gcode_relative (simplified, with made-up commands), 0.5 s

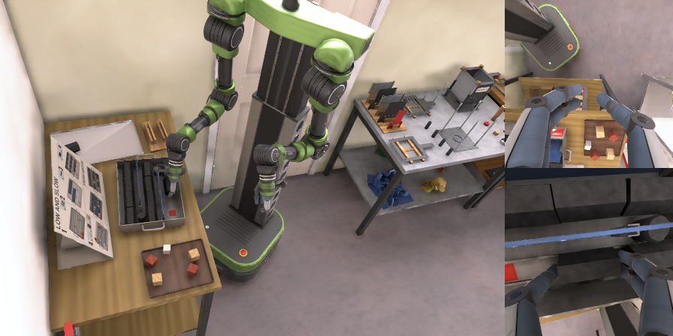R 410 -197 35, 4 -21 -98, -67 -73 13, 78, tips 0 -48 145, 12 47 147, -12 47 147. L 339 222 201, 0 0 -100, 64 77 0, 21, tips 0 20 146, 12 -18 146, -12 -19 147. Base. Camera 1219 543 1484, -60 -27 -76, -56 81 16

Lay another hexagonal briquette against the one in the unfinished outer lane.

T1 G91 G1 X-0.4 Y0.8 Z9.5 A-2.3 B1.9 C-0.5 S84.8
T1 M100 (thumb) 0.0 -4.9 0.1
T1 M100 (index) 0.0 1.5 0.1
T1 M100 (middle) 0.0 2.0 -0.1
T2 G91 G1 X0.0 Y0.0 Z0.0 A0.0 B0.0 C0.0 S20.5
